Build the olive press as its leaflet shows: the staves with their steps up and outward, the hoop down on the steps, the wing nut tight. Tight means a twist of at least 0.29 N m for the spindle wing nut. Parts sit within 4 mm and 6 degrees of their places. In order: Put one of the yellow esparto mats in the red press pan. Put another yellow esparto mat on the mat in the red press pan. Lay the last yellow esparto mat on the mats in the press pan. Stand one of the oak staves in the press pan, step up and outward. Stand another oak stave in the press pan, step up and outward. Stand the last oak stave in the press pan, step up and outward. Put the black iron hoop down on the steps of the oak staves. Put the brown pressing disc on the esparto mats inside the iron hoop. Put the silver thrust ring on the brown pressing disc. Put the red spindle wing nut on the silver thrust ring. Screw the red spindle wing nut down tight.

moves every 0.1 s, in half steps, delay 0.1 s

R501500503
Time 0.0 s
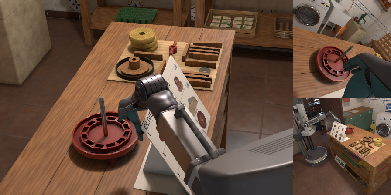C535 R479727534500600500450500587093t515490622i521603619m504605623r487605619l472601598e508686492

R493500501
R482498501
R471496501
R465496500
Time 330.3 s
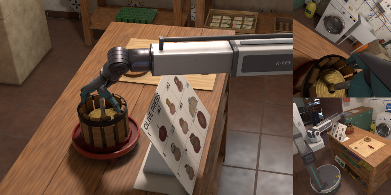C535 R452737576511599504415507553093t515475615i521618610m504620613r487620610l471615588e497687565

R499482503
R499464503
R501444502
R499434503
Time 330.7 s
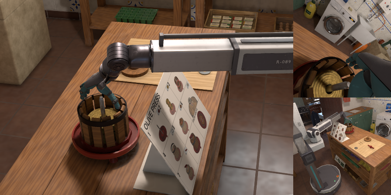C535 R452730576511599504415507553093t515475615i521618610m504620613r487620610l471615588e497681565

R499442503
R499458503
R499478503
hold
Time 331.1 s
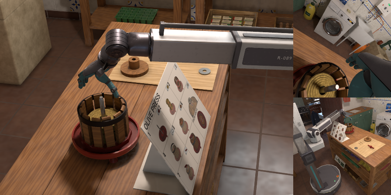C535 R452721576511599504415507553093t515475615i521618610m504620613r487620610l471615588e497673565

hold
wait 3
R501498506
hold
hold
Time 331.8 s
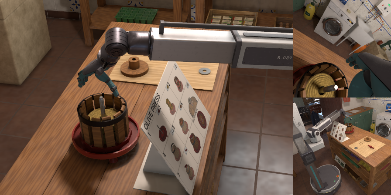C535 R452720577511599504415507553093t515475615i521618610m504620613r487620610l471615588e497673565

hold
Ri500499501
Rt500503502i501496503m500498502r500493503l500499501
Rt502508504i502492506m501493505r500464508l501483512
Rt500512506i502488508m502489508r501434495l504449514
Rt498512505i502490506m502488507r503427474l508428494
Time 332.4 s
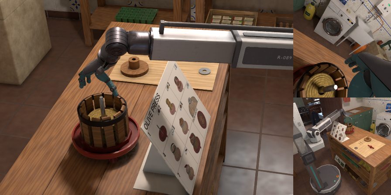C535 R452720577511599504415507553093t516482619i523611616m505613618r487584618l472595601e497673565

Ri501493503r504449462l509440474
Rt500504501r502478476l507467470
Rt503501501r501495491l503491483
Rt501500500r500499497l502497493
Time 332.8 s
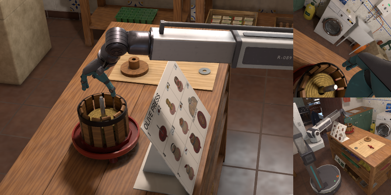C535 R452720577511599504415507553093t515490622i524604619m506605622r490534584l481534575e497673565

R502504512t500505500i500497501m500495500r501498494l501499496
R506508528t499508500i500494503m500492501
R511516553t499510500i500491503m500489501
R515522578t500511500i500492502m500489500
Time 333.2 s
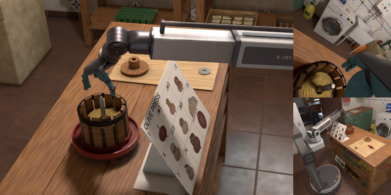C535 R454722582511599504415507553085t515498622i524598621m506598623r491532579l482533571e498674570

R521530602499500503500t500511500i500493502m500489500
R526534618t500509500i500492502m500495500
R528538626497500504500t500502500i500492501m500496500
R527538629498500505500t500500499m500497500
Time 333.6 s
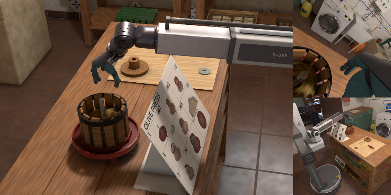C535 R459729606509600503415506553065t515508622i524588623m506588623r491532579l482533570e504681591

R527538629t500500499
R527538629499500503500t500502500m500498500
R527538629498500505500
R530538630i500498500m500497499r500499499
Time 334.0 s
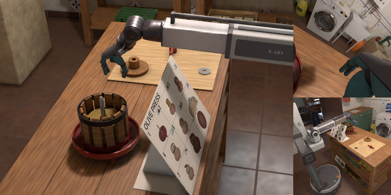C535 R464738633506600502415504552061t515509622i524585623m506585623r491532579l482533570e511688614

R529538628500502504500t500510499i500494500m500494499r500499496l501499498
R527540629t500501500i500499500m500499500r500500499l501500500
R526538627499500503500i500502500m500502500l500500501
R526538627498500505500r500500501
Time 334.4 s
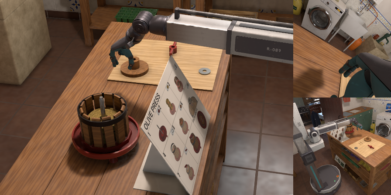C535 R470746660504600501415503552056t515512622i524583623m506583623r492532578l482532570e516695638

R529538628m500502500
R529538628500500504500
R525536616
R521530602
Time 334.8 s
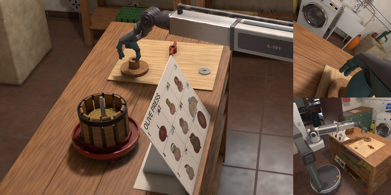C535 R475754686501600500415501552059t515511622i524585623m506585623r492531578l482532570e522703661

R515522578501502502500
R511518553
R507510530
R503504514
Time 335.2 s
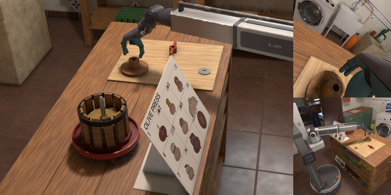C535 R478758699500600500415500553059t515511622i524585623m506585623r492531578l482532570e523706672

hold
hold
hold
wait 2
R498498496
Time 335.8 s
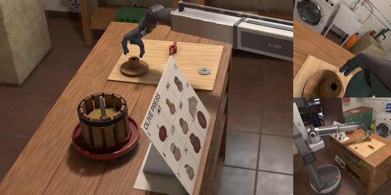C535 R478758699500600500415500553059t515511622i524585623m506585623r492531578l482532570e524707673

hold
hold
hold
R498516501
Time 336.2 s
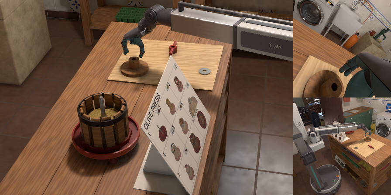C535 R478757699500600500415500553059t515511622i524585623m506585623r492531578l482532570e523706672

R497530499
R497534499
R497532499
R498530501
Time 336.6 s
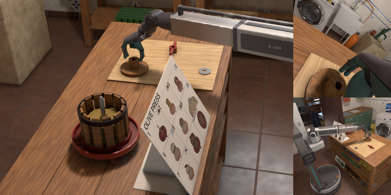C535 R478764699500600500415500553059t515511622i524585623m506585623r492531578l482532570e523712672

R498526501
R500516500
hold
hold
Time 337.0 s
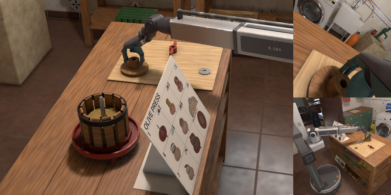C535 R477768699500600500415500553059t515511622i524585623m506585623r492531578l482532570e523715672

Rt500503500i500497500m500497500
Rt500505500i500496500m500495500
Ri500495500
Ri500496500m500495500
Ri500496500m500495500
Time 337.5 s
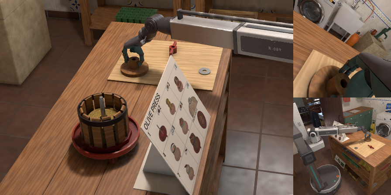C535 R477768699500600500415500553049t516515622i524580623m506580623r492531578l482532570e523715672

Rt499501500i500495500m500495500
Rt499502500i500495500m500496500
Rt500503500i500495500m500496500
Rt500503500i500494500m500501500
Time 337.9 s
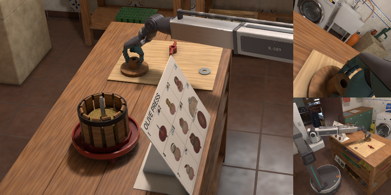C535 R477768699500600500415500553042t515517622i524574623m506575623r492531578l482532570e523715672

Rt500503500i500494500m500501500
Ri500498500m500498500
Rt501510498i499495499m500494499r500499497l501500498
Rt502517496i499492498m500491498r500499496l502499496
Rt501516496r500499496
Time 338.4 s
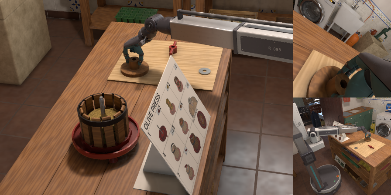C535 R477768699500600500415500553039t515519622i524572623m506574623r492531577l482532569e523715672

Rt501512497i499494499m500494498r500499496l502499496
Rr500499496l502499496
Rr500499496l501499496
Rm500494499r500499496l501499496
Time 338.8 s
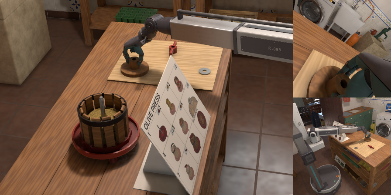C535 R477768699500600500415500553038t515519622i524571623m506574622r492529572l484530562e523715672

Rr500499496
R499490498r500499496l500500497
R498476496r500499496
R497460486
R493444470r500500496l500501499
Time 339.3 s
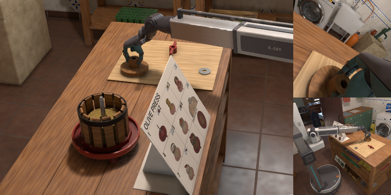C535 R477765698500600500415500553038t515519622i524572623m506574623r492528568l483530559e523711671

R488434445t501513497i499492499m500493498
R483434418t501515497m500492498l500501499
R478436401t501517496i499491498m500491497r500500497
R475442391
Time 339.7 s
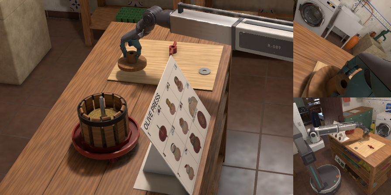C535 R475751685500600500415500553038t515519622i524571623m506574623r492528565l483531557e521700657

R476446388t501519495i499489498m500489497r500501498l501500500
R476446388
R475446388
R475446388
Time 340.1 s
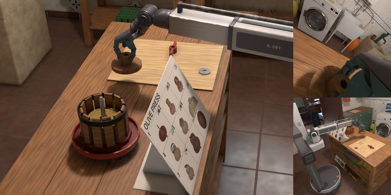C535 R470740661500600501415500553037t515519622i524570623m507573623r492529564l483531556e517690636

R475448388
R475448388
R475448388
R475446388
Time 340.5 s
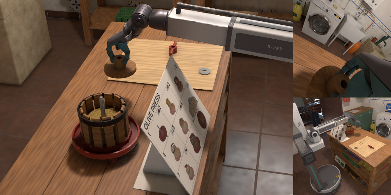C535 R465729637500600501415500553037t515519622i524570623m507573623r492529564l483531556e514681615

R475448388
R476446390
R476448390497498499500
R476446390
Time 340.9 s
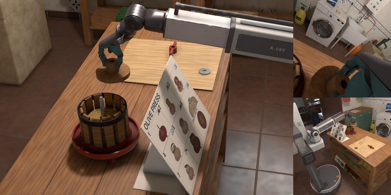C535 R460717613500600501415500553037t515519622i524570623m507573623r492529564l483531556e509671595

R476450390
R476456388500500500500
R477478399
R481508419
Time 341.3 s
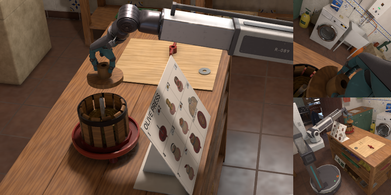C535 R455708588500600500415500553037t515519622i524570623m507573623r492529564l483531556e504664575

R488530449
R495534478
R500524496t502519495
R501512502
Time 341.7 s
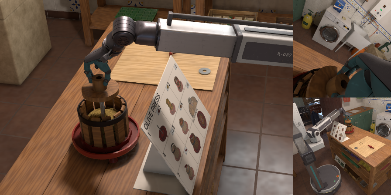C535 R453714579500600500415500553037t515519622i524570623m507573623r492529564l483531556e503669569

hold
R499498503
hold
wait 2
R501498506
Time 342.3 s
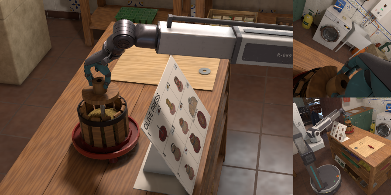C535 R453714578500600500415500553037t515519622i524570623m507573623r492529564l483531556e503669569

hold
hold
hold
R500506500504500498500
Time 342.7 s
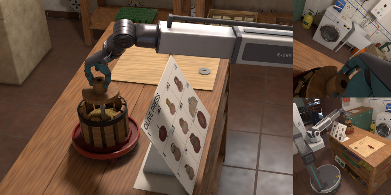C535 R453714579500600500415500553037t515519622i524570623m507573623r492529564l483531556e503669569

R500516500508500498500
R498520501
R499522503
R501524502
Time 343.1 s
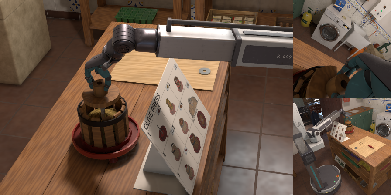C535 R453719579501600504415499553037t515519622i524570623m507573623r492529564l483531556e502673567

R501528502
R499540503
R499552503
R501556502
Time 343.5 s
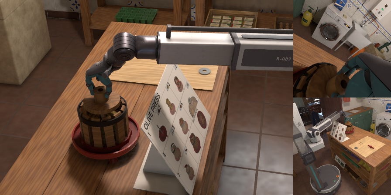C535 R453727579501600504415499553037t515519622i524570623m507573623r492529564l483531556e503681567

R501552502
R501542502
R501532502
R499522503
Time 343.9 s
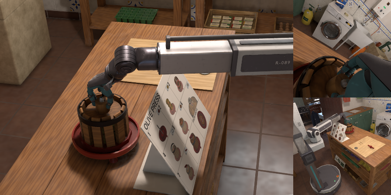C535 R453737579501600504415499553037t515519622i524570623m507573623r492529564l483531556e503689567

R499516503
hold
hold
hold
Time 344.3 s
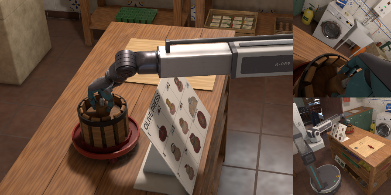C535 R453739579501600504415499553038t515519622i524571623m506573623r492529564l483531556e503691567

R499500503t502514497i498493499m499492498
Rt501505499i499498499m500497499
Rt500499500i500501500m500501500r500500499
Rr500500501
Ri500501500m500501500r499500500
Rt500499500i500501500m500501500r500500499
Rt500497500i500503500m500503500r500500499
Rt500493500i500508500m500507500r500500503l500500502
Rt500493500i500510500m500508500r499501507l499500508
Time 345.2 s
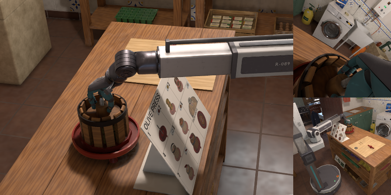C535 R453739579501600504415499553047t515514622i524575623m506578623r493529565l483531557e503691567

Rt500496500i500508500m500506500r499501506l499500506
Rt500499500l500501509
Ri499502500r500501503l500501505
Rr500501503l500502504
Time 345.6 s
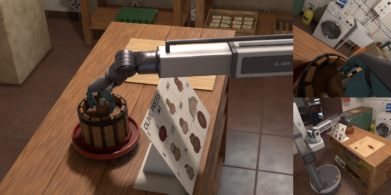C535 R453739579501600504415499553058t515511622i524583623m506584623r492530572l482531566e503691567

Rr500501503l500502504
Rr499501503l500501502
Rl500500502
Rr500500502
R501498502l501500501
R501488502r500500501l501500501
R499474503l501500501
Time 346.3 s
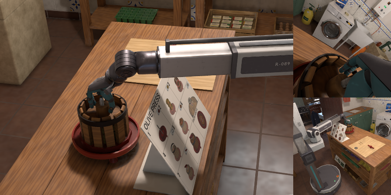C535 R453739579501600504415499553058t515511622i523584623m506584623r492531578l482532569e503690567

R499458503l500500501
R499446503
R499440503
R499442503
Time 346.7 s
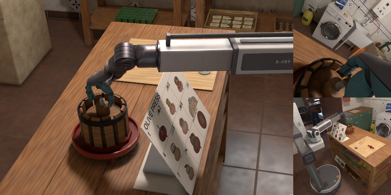C535 R453729579501600504415499553058t515511622i523584623m506584623r491531578l482532570e503681567

R499454503
R499468503
R499484503
hold
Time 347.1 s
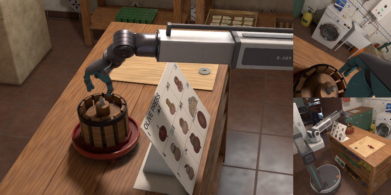C535 R453721579501600504415499553058t515511622i523584623m506584623r491531578l482532570e502675567

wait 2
Ri500501500
Rt499495501i498506500m499491498
Rt499488501i495513498m498472488
Rt500483500i495516496m499461476
Rt500484499i494513496m501465470
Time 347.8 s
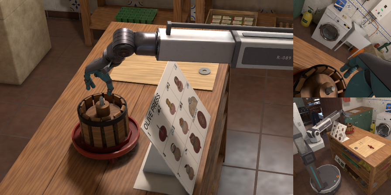C535 R453721579501600504415499553061t514503623i520593622m505565617r491531578l482532570e502675567

Rm501480477
Rm501492487
Rm501497494
hold
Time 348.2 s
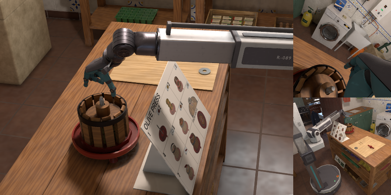C535 R453721579501600504415499553065t515490622i515603619m506537589r491531578l482532570e502675567

R506500511t500504500i500497501
R514504526t500508500i500494502m500500499
R529510548t500510500i500491502
R542514573499498498500t500511500i499490502
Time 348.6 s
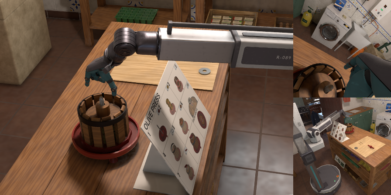C535 R455721582501600504415499552057t515496622i515599620m507536587r491531578l482532570e506676572

R553518594499496498500t500511500i499491502
R563522607499496498500t500511500i500495501
R567524614499494498500t500510500i500495501
R569522618497494499500t500507500i500493501
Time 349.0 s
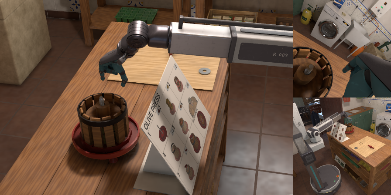C535 R467725602502600503413500550039t515509622i515589622m507536587r491531578l482532570e518679591

R570522617497494499500t500506500i500491501
R574522615498492496500t500504500i500489500
R580522609498492496500t500504500i500490500
R588522603498494496500t500504500i500492500
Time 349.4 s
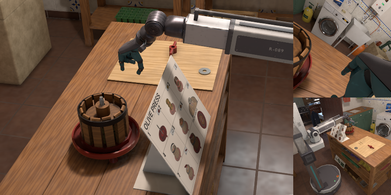C535 R482730626503600501411502545026t515516622i515578623m507536587r491531578l482532570e533683612

R595522594499494498500t500506500i500497500
R599520590499494498500t500506500i500496500
R603520585498492496500t501499499i501493499
R608520580498492496500t501511497i502482497m500499497r500499497l501500498
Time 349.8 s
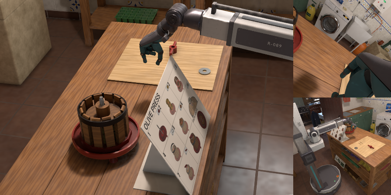C535 R503735646504600500409503540016t515522622i515571623m507536587r491531578l482532570e552687629

R607518579498494496500t500502500i499500500m499500500r500500499l501500501
R607518579500494496500t500504500i500499500l501500501
R607520579500492496500t501514496i502490497m500499498r500499497l501500499
R609520579498492496500t500499501i500505501m500500501r500500501l500501501
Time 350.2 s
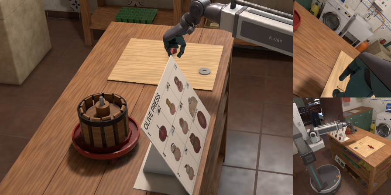C535 R526739662505600499406505535009t515526621i516564622m506536586r491531578l482532570e572690643

R607522579498494496500r500500501
R604530578498494496500m500501502
R595550569500494496500i499504500
R580576559500494496500
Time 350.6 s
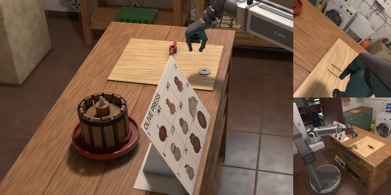C535 R549745679506600498405507530012t515526622i515569623m506536587r491531579l482533570e590695657

R554594541498494496500
R529596523
R509580509
R501558502
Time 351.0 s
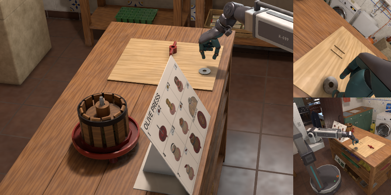C535 R559764687508600497404508526013t515525622i515569623m506537587r491531579l482533570e596710663

R497534499
R497514499502500499500
hold
hold
